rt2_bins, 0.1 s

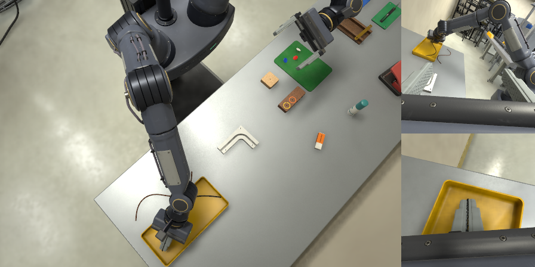R 598 -567 874, 24 -66 -71, -93 -35 1, 2. L 457 83 1114, -10 -99 -7, -93 7 37, 110. Camera 621 -423 1814, -22 20 -96, 69 72 -1

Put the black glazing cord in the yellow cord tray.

0 128 128 128 128 128 128 168 128 128 128 128 128 128 0
